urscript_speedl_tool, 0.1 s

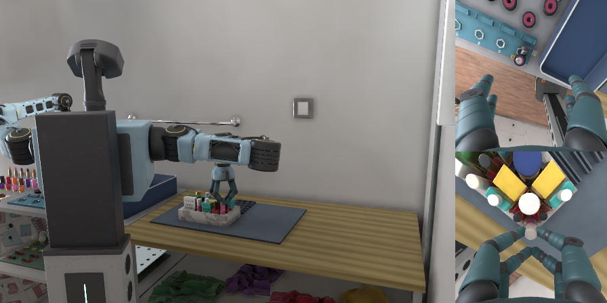R -24 488 1463, 0 100 0, 96 0 29, 12, tips 19 -14 130, 19 14 130, -19 6 129, -19 -5 129. L -684 345 1690, 0 100 0, 100 0 0, 112, tips 19 66 131, 19 -66 131, -19 -66 131, -19 66 131. Base. Camera 599, 0 20 98, 100 2 0

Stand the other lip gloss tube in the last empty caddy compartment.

speedl(in_tool([0.000, 0.003, 0.048, 0.00, 0.00, 0.00]), a=5) # right
rq_move(255) # right
set_thumb([0.000, 0.000, 0.000]) # right
set_index([0.000, 0.000, 0.000]) # right
set_middle([0.000, 0.000, 0.000]) # right
set_ring([0.000, 0.000, 0.000]) # right
speedl(in_tool([0.000, 0.000, 0.000, 0.00, 0.00, 0.00]), a=5) # left
rq_move(0) # left
set_thumb([0.000, 0.000, 0.000]) # left
set_index([0.000, 0.000, 0.000]) # left
set_middle([0.000, 0.000, 0.000]) # left
set_ring([0.000, 0.000, 0.000]) # left
set_base([0.000, 0.000, 0.00])
